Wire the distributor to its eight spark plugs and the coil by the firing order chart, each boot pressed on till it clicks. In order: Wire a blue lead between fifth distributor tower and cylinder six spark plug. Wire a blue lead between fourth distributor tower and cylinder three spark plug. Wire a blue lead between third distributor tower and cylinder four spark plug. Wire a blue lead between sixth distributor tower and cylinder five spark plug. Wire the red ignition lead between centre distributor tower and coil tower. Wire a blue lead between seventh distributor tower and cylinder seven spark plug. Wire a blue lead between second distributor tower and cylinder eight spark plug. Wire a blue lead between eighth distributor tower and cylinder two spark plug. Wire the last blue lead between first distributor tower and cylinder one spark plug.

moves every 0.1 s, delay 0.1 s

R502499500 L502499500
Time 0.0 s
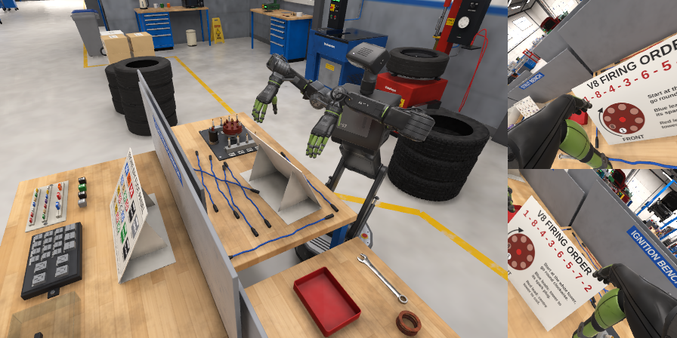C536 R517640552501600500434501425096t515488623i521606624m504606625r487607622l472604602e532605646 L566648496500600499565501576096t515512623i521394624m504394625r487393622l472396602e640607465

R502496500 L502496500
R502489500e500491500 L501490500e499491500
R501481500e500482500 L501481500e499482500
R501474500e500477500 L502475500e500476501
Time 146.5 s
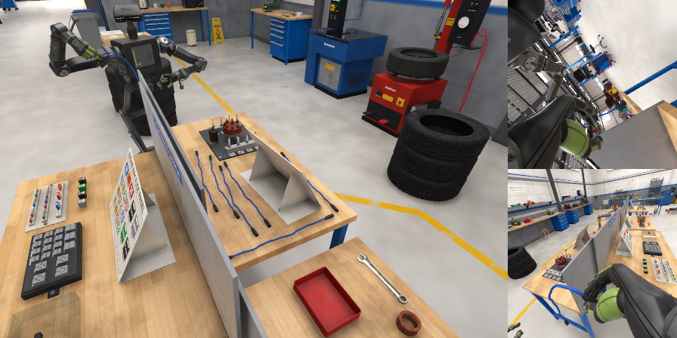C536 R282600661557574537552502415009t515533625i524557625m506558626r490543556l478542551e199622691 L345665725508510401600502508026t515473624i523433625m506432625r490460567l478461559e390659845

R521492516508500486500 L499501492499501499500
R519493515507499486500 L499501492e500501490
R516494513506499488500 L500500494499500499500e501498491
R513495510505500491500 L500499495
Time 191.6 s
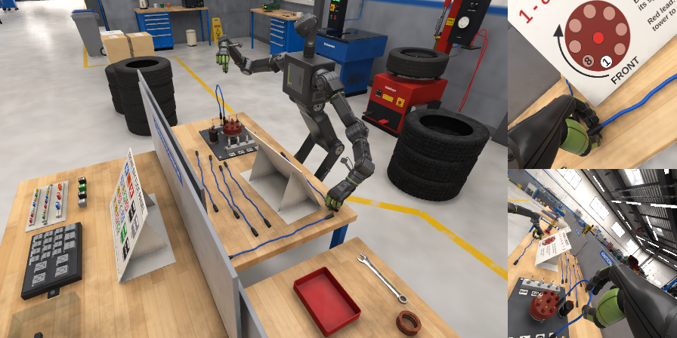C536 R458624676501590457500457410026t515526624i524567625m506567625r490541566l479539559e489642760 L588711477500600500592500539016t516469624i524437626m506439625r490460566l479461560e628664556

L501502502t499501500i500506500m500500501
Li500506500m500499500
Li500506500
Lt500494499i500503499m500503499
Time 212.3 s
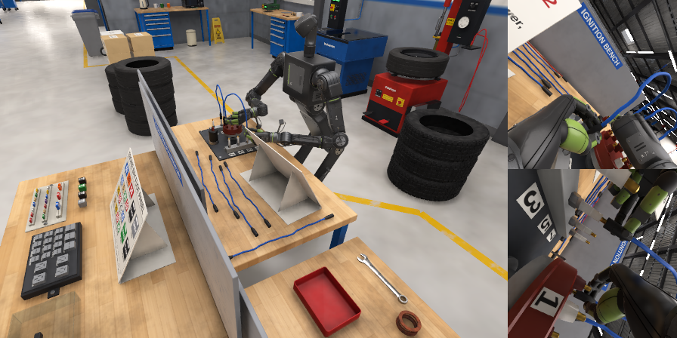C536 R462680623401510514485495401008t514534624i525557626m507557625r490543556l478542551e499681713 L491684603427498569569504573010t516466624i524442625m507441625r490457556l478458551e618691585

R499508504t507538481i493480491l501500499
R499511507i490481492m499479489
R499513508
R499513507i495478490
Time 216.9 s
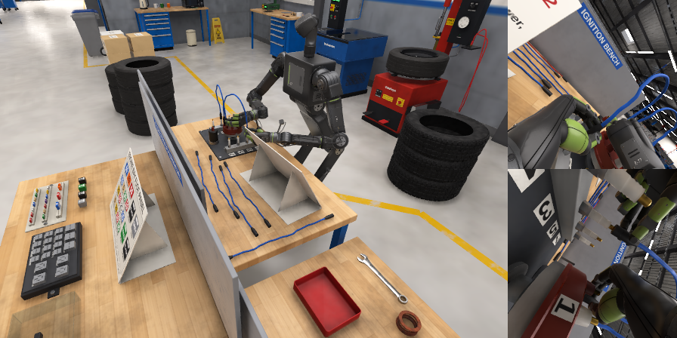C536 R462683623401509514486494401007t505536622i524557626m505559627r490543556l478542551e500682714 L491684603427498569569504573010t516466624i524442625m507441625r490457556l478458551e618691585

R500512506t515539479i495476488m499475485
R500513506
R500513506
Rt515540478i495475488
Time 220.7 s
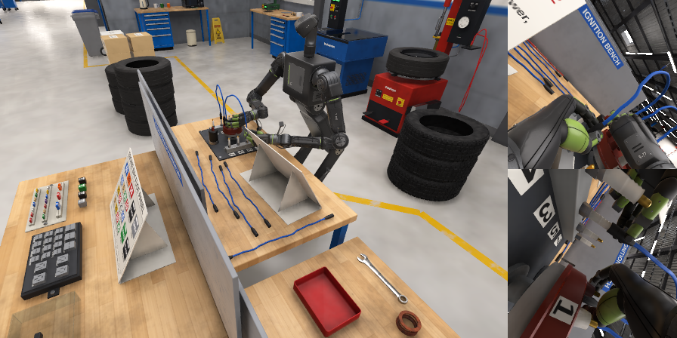C536 R462684623402510515485496401026t515527625i524567625m506568625r490540566l479539560e501682713 L491688603427498568568504573011t520465624i521440626m509440626r490457556l478458551e617689581

L500498502t498508500i499493499m500494499r500501502l500501501
R501498501t500498500 L502496500t497508500i501494499m499495499r500503503l501502505
R506495501499500501500 L506494495t497504500r500502506l500501504
R512490500498499502500 L511493490t497501500i502499500m499500500r500501504l501502504
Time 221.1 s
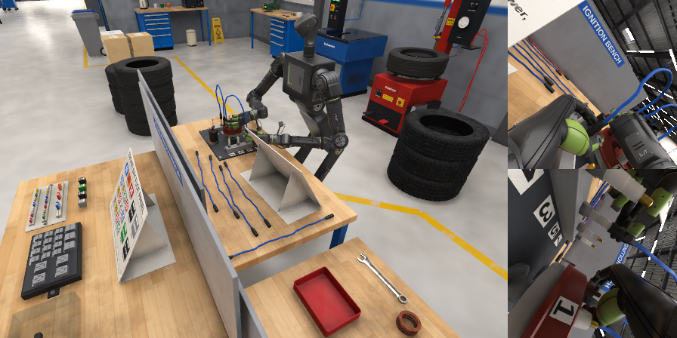C536 R462684623402510515485496401026t515527625i524567625m506568625r490540566l479539560e501682713 L491688603428499569569503572025t518473624i521434625m509433625r490458557l478460552e617689582

R518483500498498501500t500500499e499500497 L517489485499500501500m499501500l501501504
R519477501498499499500t500501500e498498495 L520484482498501501500i502500500m498501500r500500502l501500504
R517473503498498495500e497498496 L517475482494503501500m499500500r500500502
R512472507497496491500 L512465486491504501500r500500502
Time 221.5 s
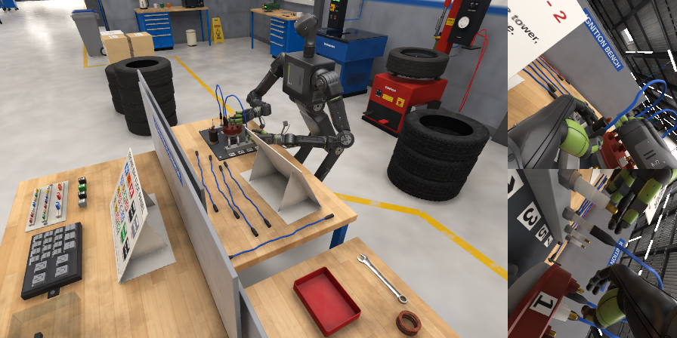C536 R467679622401510513486494401027t515525624i524567625m506568625r490540566l479539560e501682712 L496685598428499569569505572026t515474624i523433625m507433625r490460562l479461557e623683574

R505476512496495488500 L505456493488505501500r500500502l500500501
R499479516495494486500 L499449499485507502500r500500502
R496481518494493484500 L495445502483508502500r500500502
R496482518494493483500 L493444502483508502500
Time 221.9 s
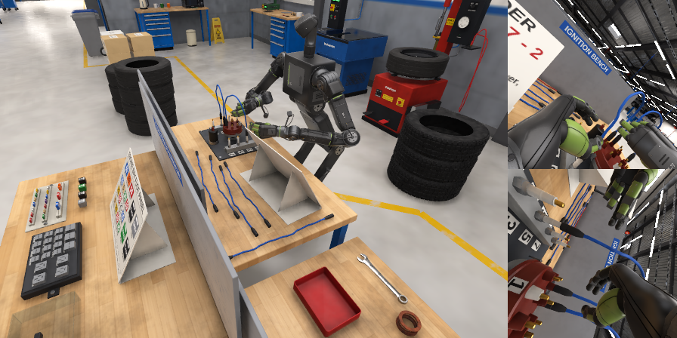C536 R471668626404528505492490401027t515526625i524567625m506568625r490540566l479539560e498680715 L501667593433511574574518565026t515474624i524433625m507433625r490460565l479461560e625678568

R496483518495493483500 L494444503483508502500
R496484517495493483500 L494444503483508502500
R496483517494493483500 L494444503483507502500
R496483518494493483500 L495445503483508502500
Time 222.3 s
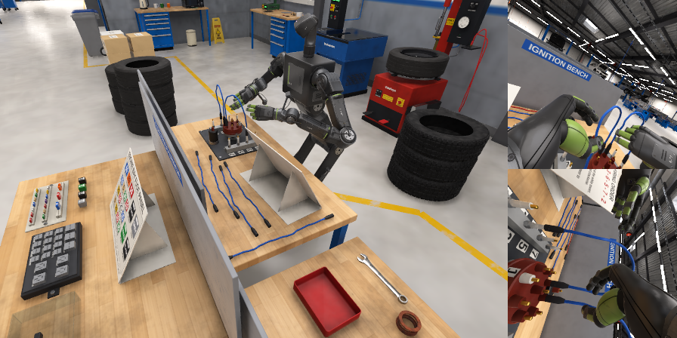C536 R469662632414551493499484401027t515526625i524567625m506568625r490540566l479539560e493675724 L498644594442529576580534549026t515474624i524433625m507433625r490460566l479461560e614670556

R495484519494493483500 L497453501483508502500
R495484518494492483500 L499462497483508502500
R496484517494492482500 L503473492483508503500e486478488
R496485517495493482500 L506483488483508503500e493485493
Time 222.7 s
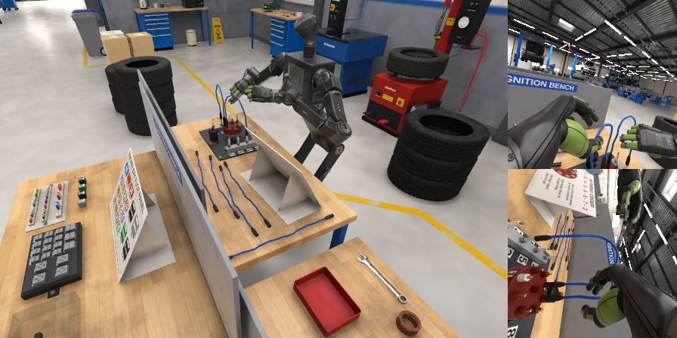C536 R468657638428567481503476403027t515526625i524567625m506568625r490540566l479539560e490667735 L497627594449545573584545532026t515474624i524433625m507433625r490460566l479461560e602656545

R495485517495493483500 L509492485484508503500e498491496
R494484518494493483500 L510497483484509503500e499493497
R494481521495493483500 L511500482483509502500
R493478525495493484500 L510500482483509502500
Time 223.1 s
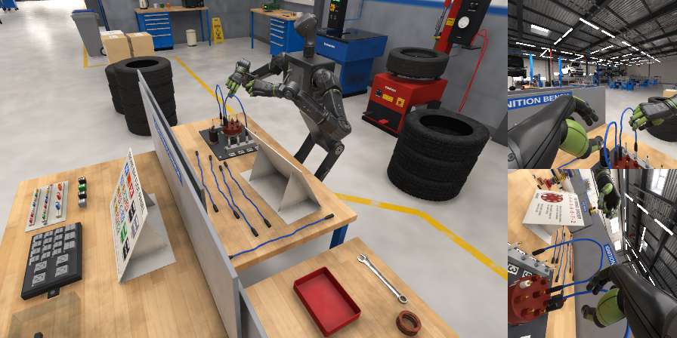C536 R466651645450581469505467406027t515526625i524567625m506568625r490540566l479539560e489660746 L500622588455560566584553509026t515474624i524433625m507433625r490460566l479461560e601651542

R491473530496494484500 L510500482483509503500
R491470535497495485500 L511500483483508503500
R490466538497496486500 L511500483483508502500
R490465540497496486500 L511500483483509502500
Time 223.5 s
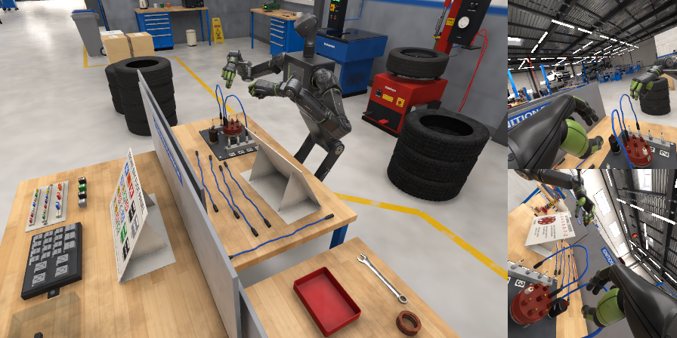C536 R462640658476588459504459409027t515526625i524567625m506568625r490540566l479539560e490652755 L505623579461575553582555481026t515474624i524433625m507433625r490460566l479461560e600648541

R492467537498496487500 L511500483483509502500
R493472531499497489500 L511500483484508502500
R495480522499498493500 L509501485485507502500
R497487514499499496500 L508501488487507502500
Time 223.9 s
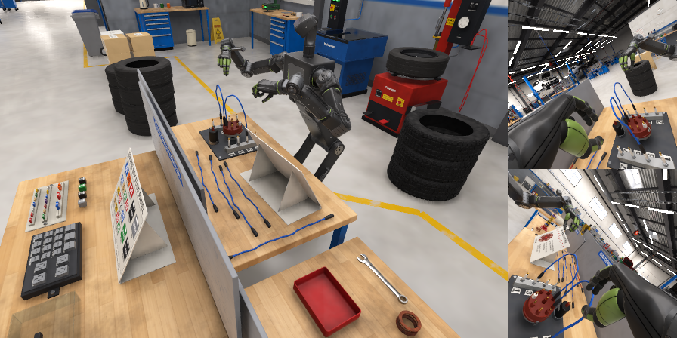C536 R459626673495589455500455411027t515526625i524567625m506568625r490540566l479539560e490645759 L509623570465586538576549458026t515474624i524433625m507433625r490460566l479461560e599644540

R500494507500499498500 L507500491491505501500
R500497503 L505499495495503501500
L503499498497501500500
hold
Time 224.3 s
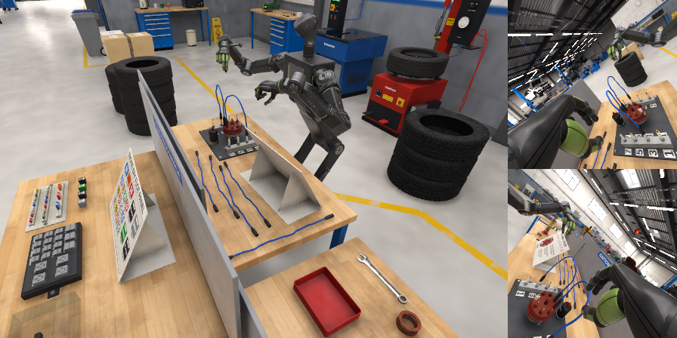C536 R458622677499589455500455411027t515526625i524567625m506568625r490540566l479539560e489643759 L512624566466590528572544446026t515474624i524433625m507433625r490460566l479461560e598643539

R501500500500500499500 L501499500
hold
R502499500500500500500
hold
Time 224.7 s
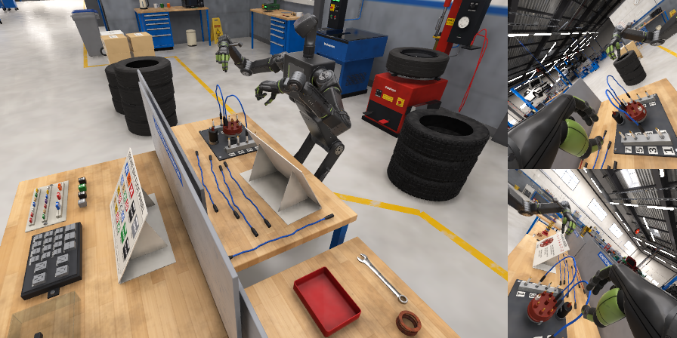C536 R458623677500589455499455411027t515526625i524567625m506568625r490540566l479539560e489643759 L512624565466590527572543445026t515474624i524433625m507433625r490460566l479461560e598642539

B500500501
B504499508
B510496520
R499500500 B518493535
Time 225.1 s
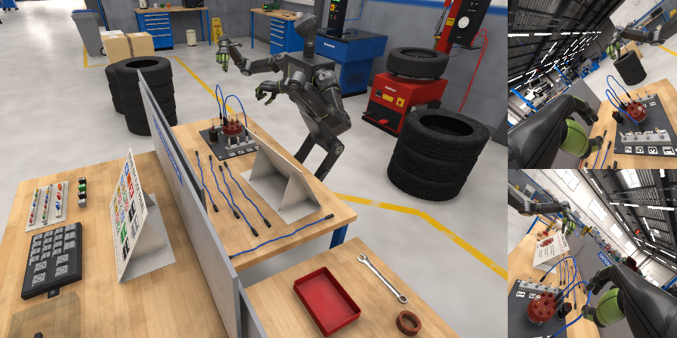C536 R458622676500589455500455411027t515526625i524567625m506568625r490540566l479539560e488643758 L513624565466590526572543446026t515474624i524433625m507433625r490460566l479461560e599642539

B525491548
B532490560
B536488568
B538487572
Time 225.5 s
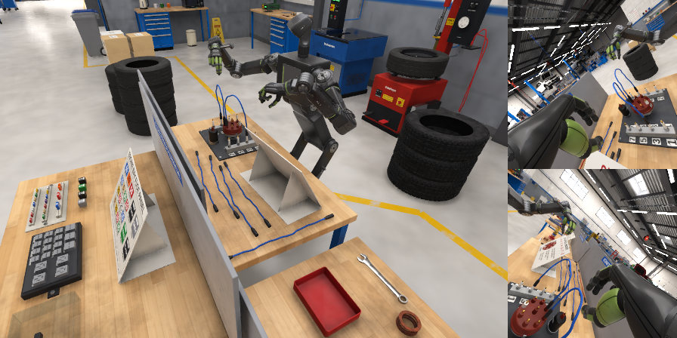C536 R447622658506589455512455412027t515526625i524567625m506568625r490540566l479539560e466643743 L517624555463590522579543456026t515474624i524433625m507433625r490460566l479461560e605642541

B538488573
B537488572
B535489568
B530490559
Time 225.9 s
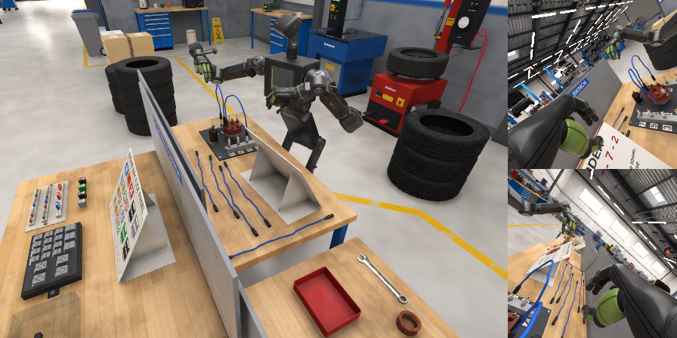C536 R435623625516589458531455416027t515526625i524567625m506568625r490540566l479539560e436643713 L525624540459590513587543474026t515474624i524433625m507433625r490460566l479461560e616642546

B525492548
B518493535
B511496521
hold
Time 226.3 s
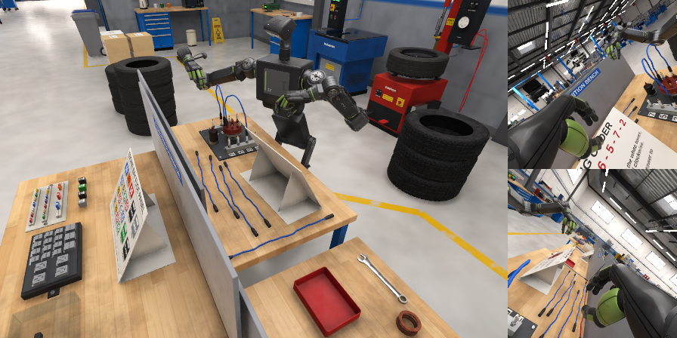C536 R432623601522589461543455422027t515526625i524567625m506568625r490540566l479539560e420643689 L534624530457590507589543488026t515474624i524433625m507433625r490460566l479461560e623642550

hold
hold
hold
hold
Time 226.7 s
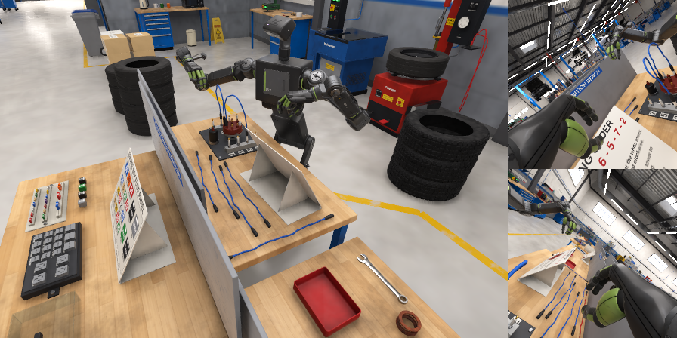C536 R433622600522589461544455423027t515526625i524567625m506568625r490540566l479539560e418643687 L536624530457590506589543489026t515474624i524433625m507433625r490460566l479461560e623642551

hold
hold
hold
hold
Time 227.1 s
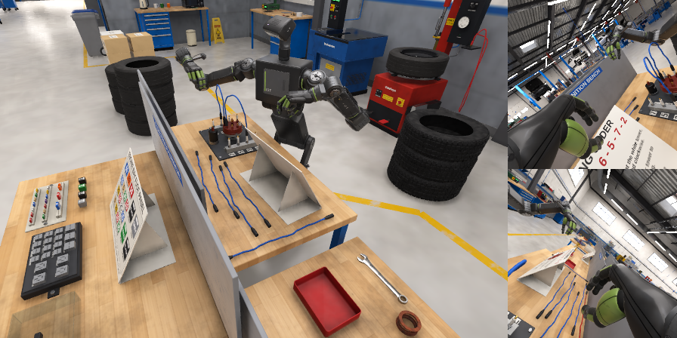C536 R432623599523589461544455422027t515526625i524567625m506568625r490540566l479539560e418643686 L535624530457590506590543489026t515474624i524433625m507433625r490460566l479461560e623642550

Re499496502
R501499500e498487512
Re498480520
Re498475520
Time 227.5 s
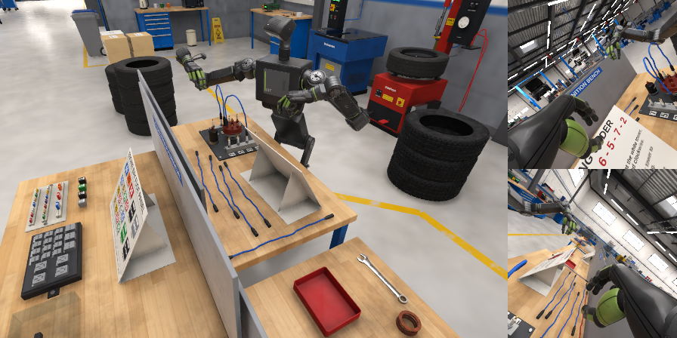C536 R433623599523589461544455423027t515526625i524567625m506568625r490540566l479539560e418641688 L535624530457590506589543489026t515474624i524433625m507433625r490460566l479461560e623642550

Re499476518
Re500478515
Re501480514
Re501481511
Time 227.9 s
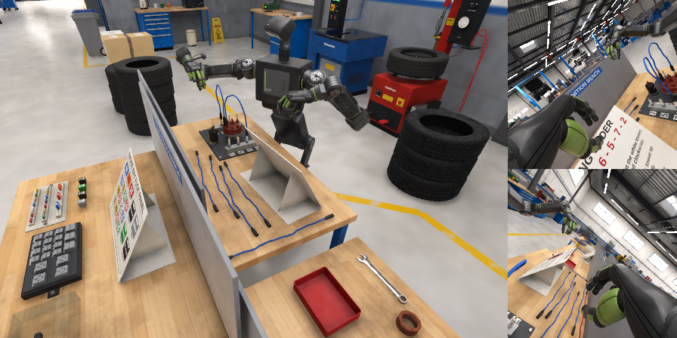C536 R432622599523589461544455422027t515526625i524567625m506568625r490540566l479539560e418631697 L535624530457590506589543489026t515474624i524433625m507433625r490460566l479461560e623642550

Re501483509
Re501486508
Re501486505
R501499501e501488504 Le500500500
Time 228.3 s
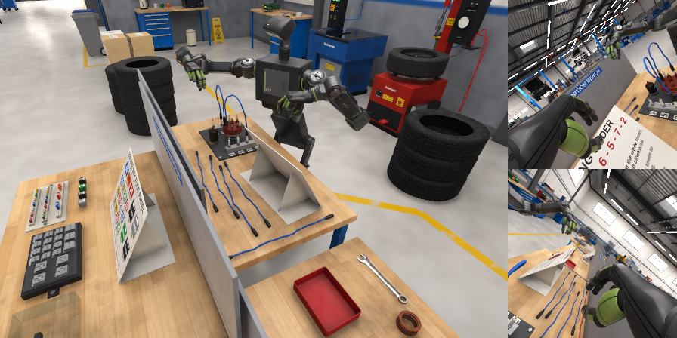C536 R432623599523589461544455422027t515526625i524567625m506568625r490540566l479539560e418624701 L535624530457590506589543489026t515474624i524433625m507433625r490460566l479461560e623642550

Re501486504
R501499500500500501500e502489503
Re501490503 Le500499500
Re502491502
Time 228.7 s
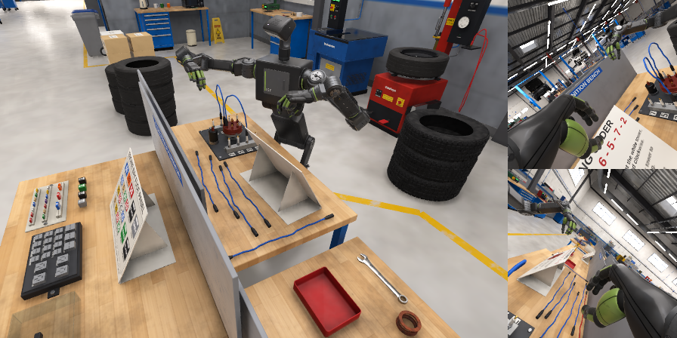C536 R432622599523589461544455423027t515526625i524567625m506568625r490540566l479539560e419619703 L535624530457590506590543489026t515474624i524433625m507433625r490460566l479461560e623642551

Re502492502
Re502490502
hold
R501499501e502492502
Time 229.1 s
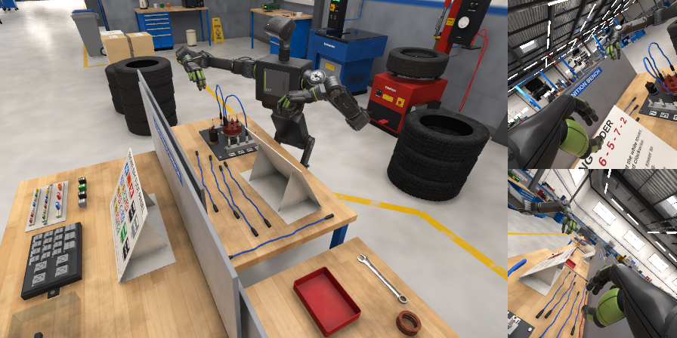C536 R432623599522589461544455423027t515526625i524567625m506568625r490540566l479539560e419615705 L535624530457590506589543489026t515474624i524433625m507433625r490460566l479461560e623642550

Re502490502
hold
Re501494500
hold
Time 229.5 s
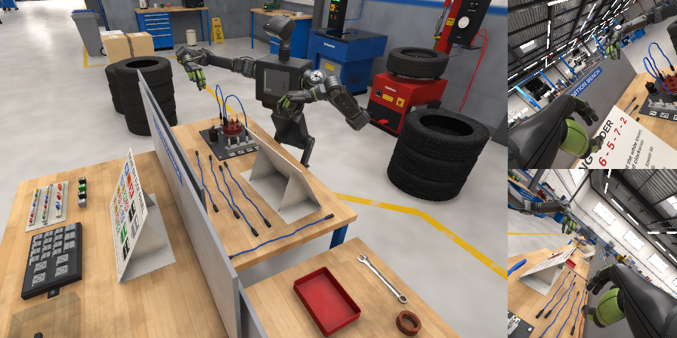C536 R432622599523589460544454423027t515526625i524567625m506568625r490540566l479539560e420612706 L535624530457590506589543489026t515474624i524433625m507433625r490460566l479461560e623642550

hold
hold
R500503500502504500500
R499508498504509499500
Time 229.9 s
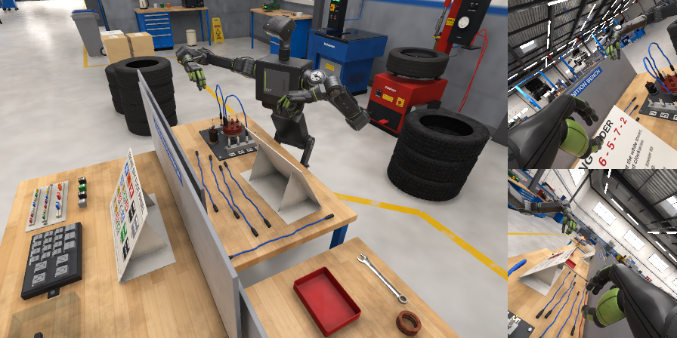C536 R432623599523589460544454423027t515526625i524567625m506568625r490540566l479539560e420611706 L535624530457590506590543489026t515474624i524433625m507433625r490460566l479461560e623642550

R498511496505512498500
R498512496505515498500
R498513496504517498500
R498515495505517498500
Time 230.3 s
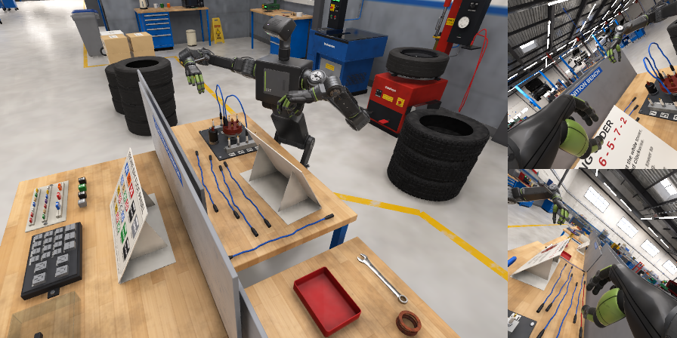C536 R431627597518591464529460413027t515526625i524567625m506568625r490540566l479539560e421611707 L535624530457590506589543489026t515474624i524433625m507433625r490460566l479461560e623642550

R498515494505517498500
R498515494505518498500
R498514495506518498500
R498514495506517498500
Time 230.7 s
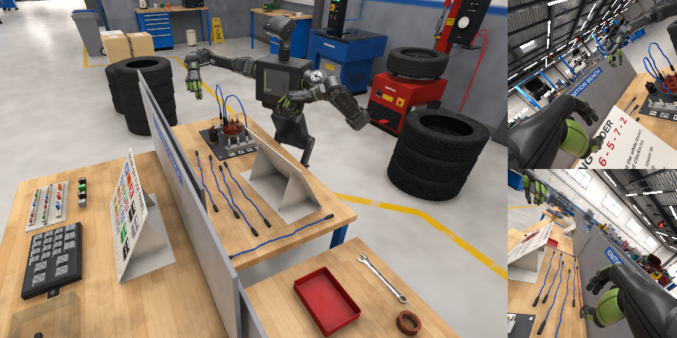C536 R430634595512593467508465406027t515526625i524567625m506568625r490540566l479539560e421612707 L535624530457590506589543489026t515474624i524433625m507433625r490460566l479461560e623642550

R498515494506517498500
R498516494506518498500
R497516494506518498500
R497515494505518498500e497487484
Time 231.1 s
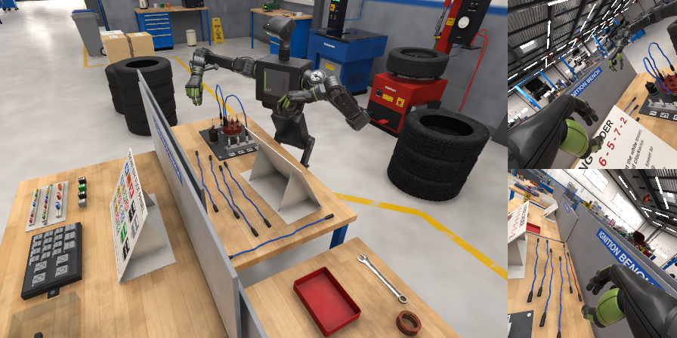C536 R428642593506596474479476405027t515526625i524567625m506568625r490540566l479539560e420609703 L535624530457590506589543489026t515474624i524433625m507433625r490460566l479461560e623642550

R497515495505518498500e497487482
R497515495506518498500
R498519494506518498500
R498523494505518498500
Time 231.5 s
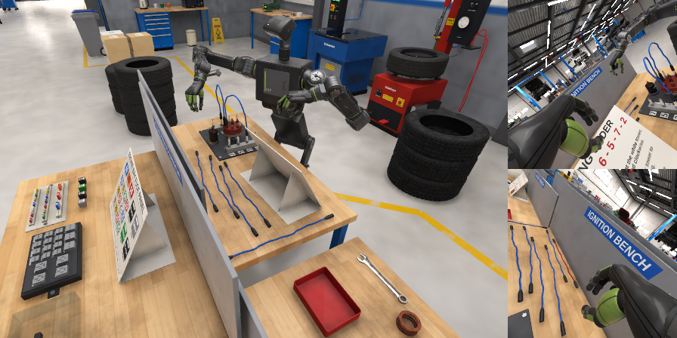C536 R426649590502598481454484413027t515526625i524567625m506568625r490540566l479539560e418604696 L535624530457590506589543489026t515474624i524433625m507433625r490460566l479461560e623642550

R498528495505518499500
R498531496505518499500
R499535496504518499500
R499539496504519500500e498502464
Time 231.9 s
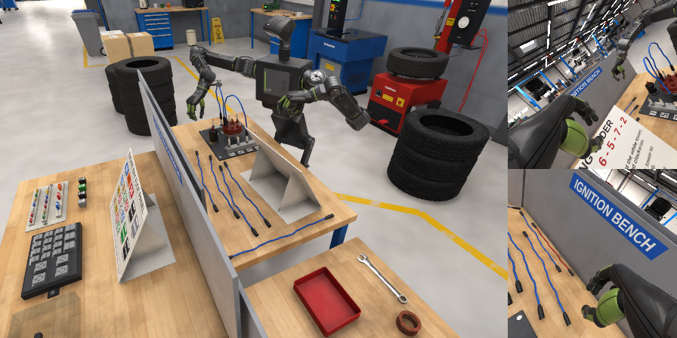C536 R425660588499599489432491427027t515526625i524567625m506568625r490540566l479539560e417603684 L535624530457590506589543489026t515474624i524433625m507433625r490460566l479461560e623642550

R499540496505519500500e500504460
R499540496505518500500e501508460
R500540497504518500500e503513460
R499539497503517500500e504514464
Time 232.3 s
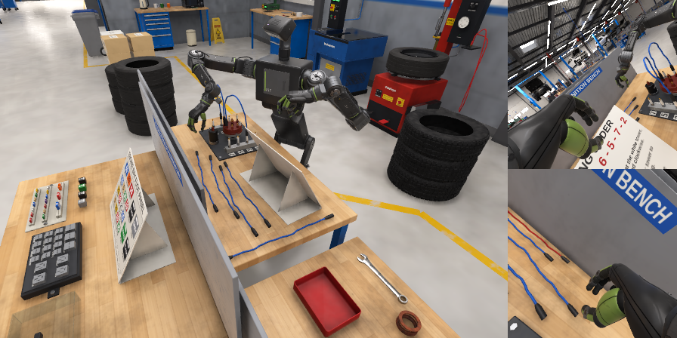C536 R424678586497600496415495448027t515526625i524567625m506568625r490540566l479539560e416605668 L535624530457590506590543489026t515474624i524433625m507433625r490460566l479461560e623642550

R499540498503515500500
R499538498503511500500
R499533500502507500500
R499527501501504500500
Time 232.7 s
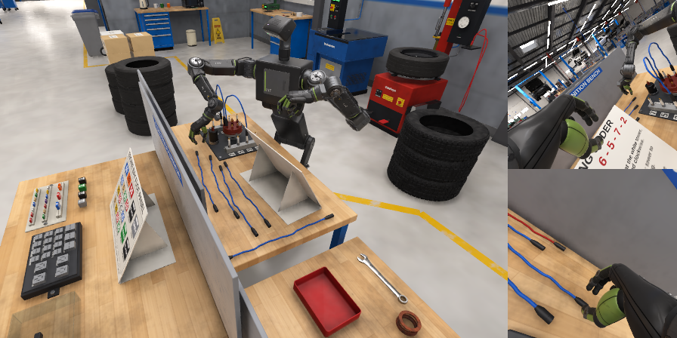C536 R424695585496600502406497467027t515526625i524567625m506568625r490540566l479539560e418613654 L535624530457590506589543489026t515474624i524433625m507433625r490460566l479461560e623642550

R499520501
R499512501
R500505501
R500501501
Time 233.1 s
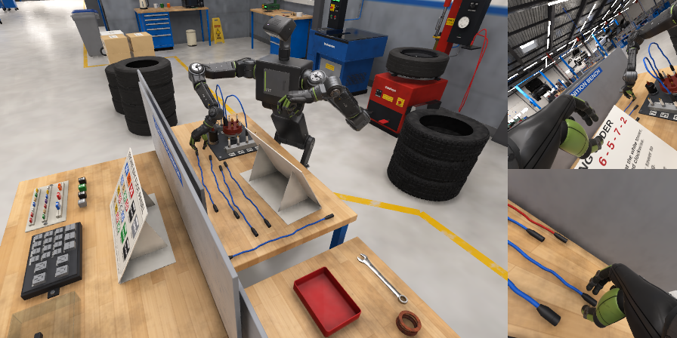C536 R423704585496600503404497471027t515526625i524567625m506568625r490540566l479539560e419618651 L535624530457590506589543489026t515474624i524433625m507433625r490460566l479461560e623642550

L500499501
hold
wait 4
R501498502
Re501498498
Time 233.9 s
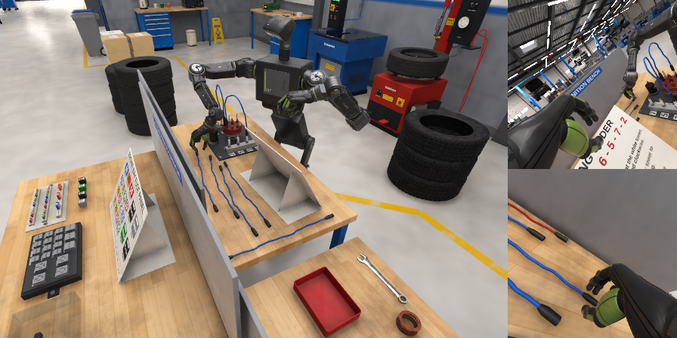C536 R423705585496600503404497471027t515526625i524567625m506568625r490540566l479539560e419619651 L535624530457590506589543489026t515474624i524433625m507433625r490460566l479461560e623642550

hold
hold
R500499501
R497501502499500499500
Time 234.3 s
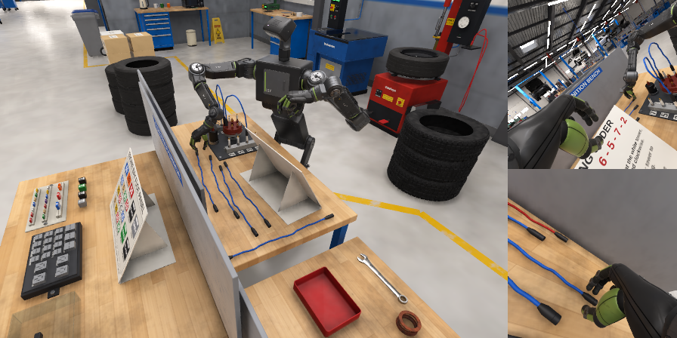C536 R423705585496600503404497471027t515526625i524567625m506568625r490540566l479539560e419618651 L535624530457590506589543489026t515474624i524433625m507433625r490460566l479461560e623642550

R492504503498501498500
R488506505498501498500
R487508506498501497500
R489510505498501497500
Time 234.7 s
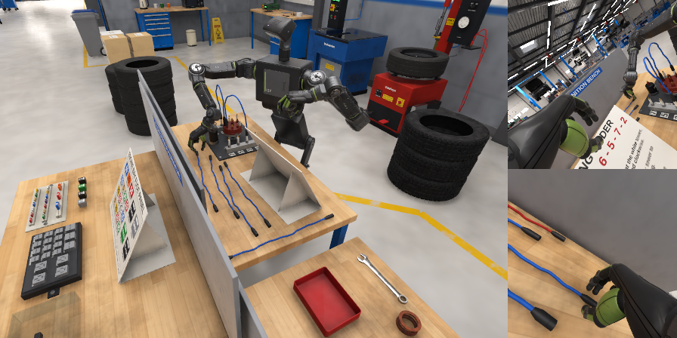C536 R420707586498600501404499472027t515526625i524567625m506568625r490540566l479539560e418619653 L535624530457590506589543489026t515474624i524433625m507433625r490460566l479461560e623642550

R493510503
R497511502e501504497
R499512501
R500510500
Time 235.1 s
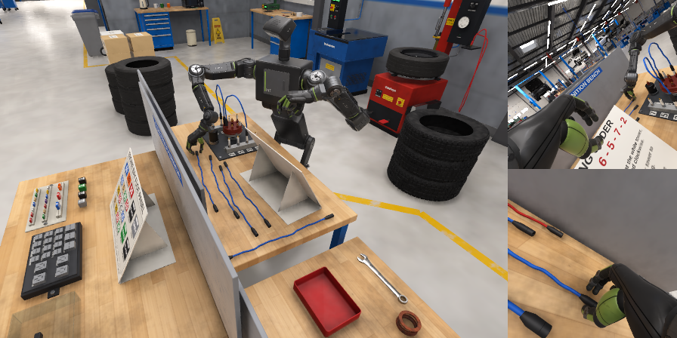C536 R417712588501600500404501472027t515526625i524567625m506568625r490540566l479539560e418621655 L535624530457590506589543489026t515474624i524433625m507433625r490460566l479461560e623642550

R501507501
R501503501
hold
hold
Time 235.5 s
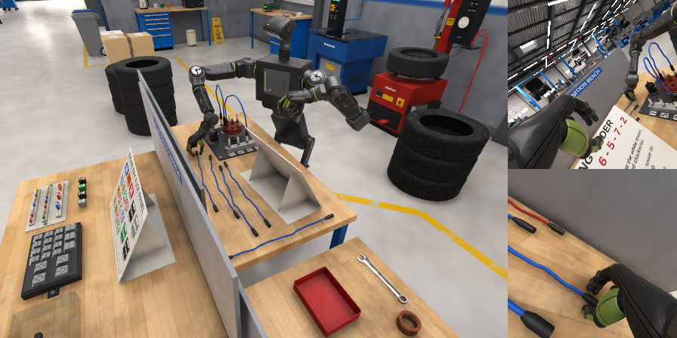C536 R417714587500600500404500472026t515526625i524567625m506568625r490540566l479539560e418623654 L535624530457590506589543489026t515474624i524433625m507433625r490460566l479461560e623642550

Rm501499500
hold
Rt500505500i500495500m500495500
hold
R500502502t500506500i500495500m500495500
R499502502500501500500t501506500i500495500m500495500
Rt501507499i500495500m500495500
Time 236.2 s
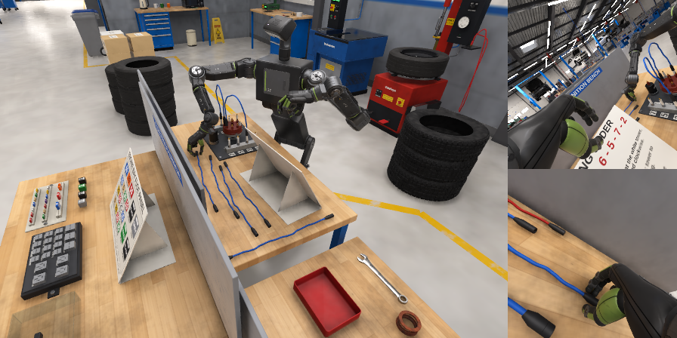C536 R418714587501600500404500472020t514528625i524563625m506563625r490540566l479539560e418623654 L535624530457590506589543489026t515474624i524433625m507433625r490460566l479461560e623642550

Rt501508499i500495500m500495500
Rt501508499i500494500m500495500
Rt500503499i500494500m500501500
Rt501508498i499498499m500498499
